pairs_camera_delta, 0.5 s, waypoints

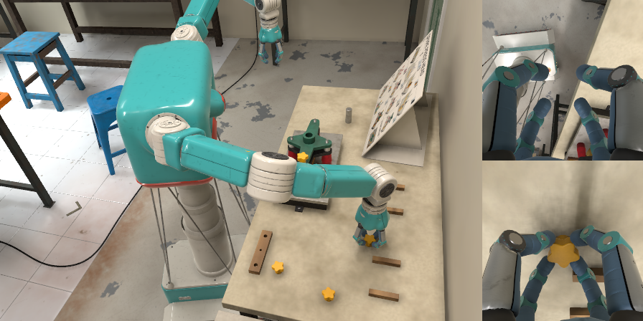R 347 210 1152, 11 75 65, 46 54 -70, 26, tips 0 -19 123, 19 0 123, 0 20 123, -21 0 122. L 114 -383 1587, 11 75 65, 76 -49 43, 41, tips 0 27 123, 27 0 123, 0 -27 123, -27 0 124. Base. Camera 983, -13 -74 -66

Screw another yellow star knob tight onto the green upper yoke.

R: position x=-28 y=-102 z=+23 rotation rx=-3.0 ry=-18.1 rz=-16.0 grip=-15 thumb thumb_x=+0 thumb_y=+6 thumb_z=-2 index index_x=-9 index_y=+0 index_z=-3 middle middle_x=+0 middle_y=-7 middle_z=-2 ring ring_x=+6 ring_y=+0 ring_z=-2 | L: position x=+0 y=+0 z=+0 grip=+1 thumb thumb_x=+0 thumb_y=+0 thumb_z=+1 index index_x=+1 index_y=+0 index_z=+0 middle middle_x=+0 middle_y=+0 middle_z=+0 ring ring_x=+0 ring_y=+0 ring_z=+0
